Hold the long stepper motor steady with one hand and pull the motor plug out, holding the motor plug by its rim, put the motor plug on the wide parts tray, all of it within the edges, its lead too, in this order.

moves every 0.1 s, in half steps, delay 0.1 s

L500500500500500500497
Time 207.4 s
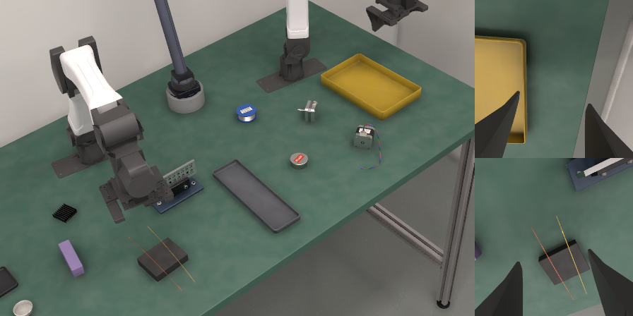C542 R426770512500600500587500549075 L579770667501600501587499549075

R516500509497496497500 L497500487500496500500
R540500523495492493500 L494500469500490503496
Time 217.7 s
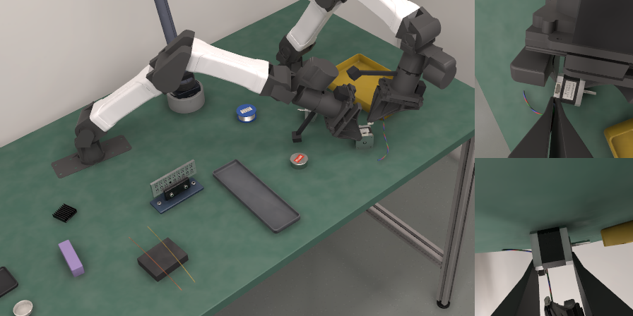C542 R555787583586551503493505600039 L558776578470595487495512599003

R501496498501512498500 L543456539485490474500
R503498500501524498500 L540462555482488477500
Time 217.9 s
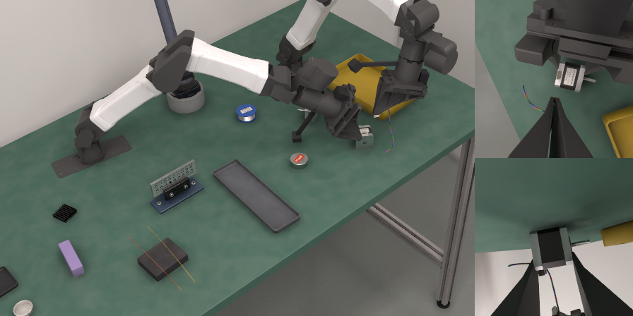C542 R555786583586550503494506600039 L561772579477596484494515599003

R503500497501534498500 L523478572483488480500
R503498500500536500500 L505492585486490483500
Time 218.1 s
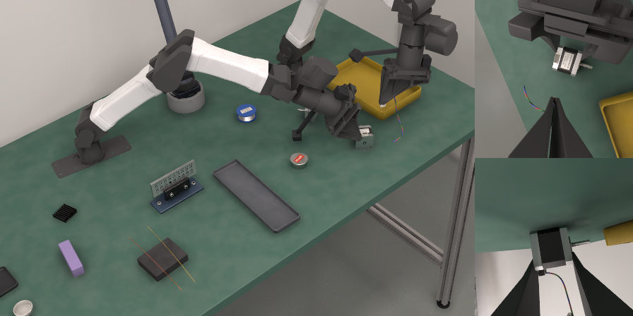C542 R555786583587550498500505600039 L565769584485596478492521597003

R502498501500536500500 L489506588487492484500
R502498501501534498535 L482512587487492484500
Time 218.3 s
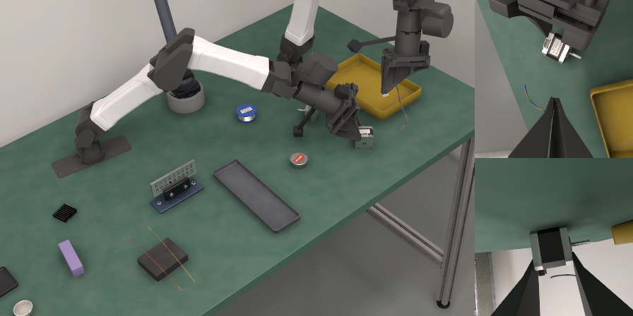C542 R555786583586550488511506599039 L566768592492596473489526596003

R502498501501522498500 L479512587487492487500
L479512587487492487500
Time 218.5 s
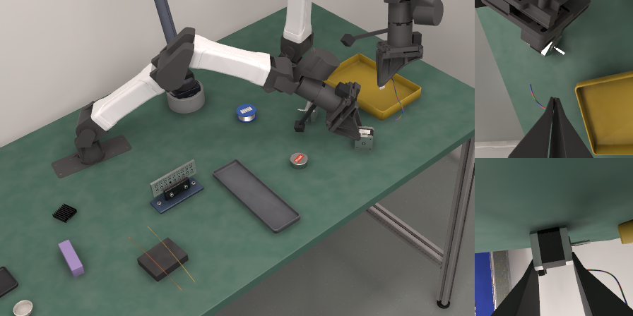C542 R555786583584550478522505597044 L565769600498595469488531594003

R502500501 L481512588487494487500
R497498500 L482512584487494487500
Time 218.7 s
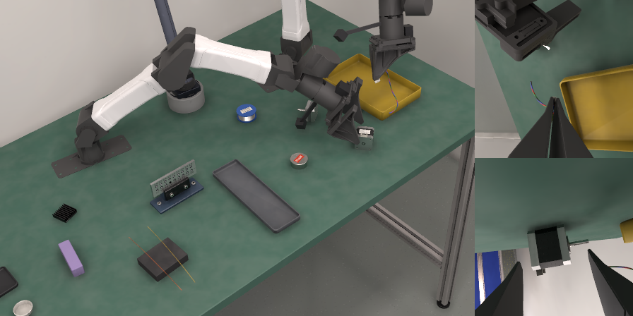C542 R556786583583550475526505596074 L563770608503594465487535593003

R481486505501498508500 L483510577489494488500
R458472507503494518500 L483510570489494488500
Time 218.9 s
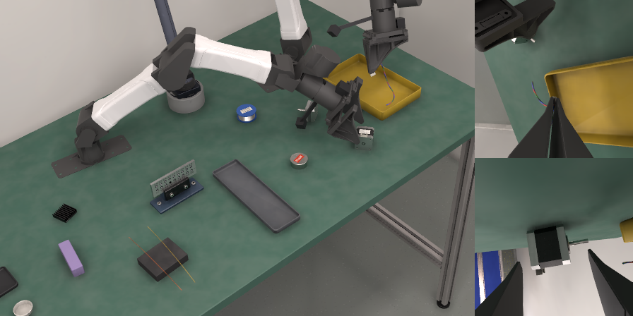C542 R555786584583550475526505597074 L561771618509591461487540591003

R439460504503484521500 L487508562491496489500
R428456502500474521500 L488506555492496491500
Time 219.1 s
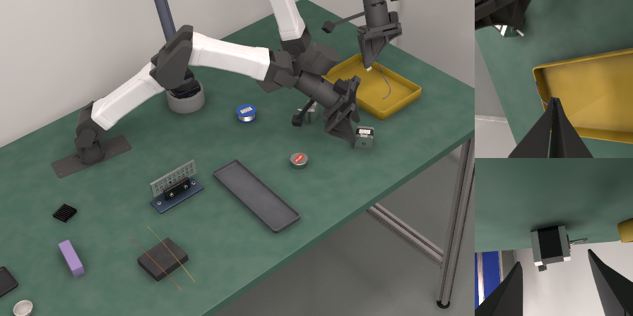C542 R552784584581554477524506597074 L560772623512590459486543589003

R424460494499468520500 L488504545494496492500
R427464491499468520500 L488504539494496495500
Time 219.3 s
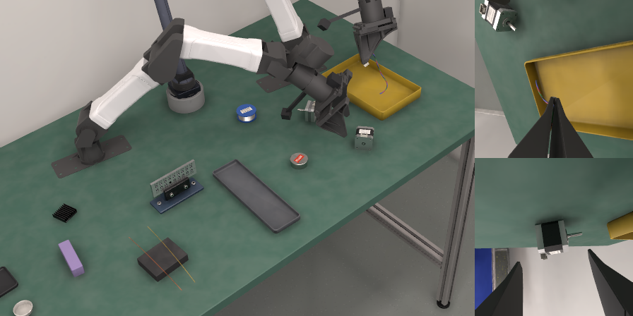C542 R544778584578561485514507599074 L559772629517588456486546588003

R432468490500470518500 L491502524
R441470492500474516500 L494500510498500499500
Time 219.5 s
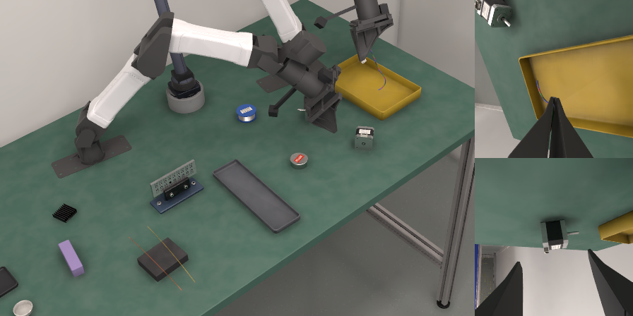C542 R538775583575565493503507600074 L558773632519587455486548587003

R451472493500476513500
R463476495499482510500 L498500499
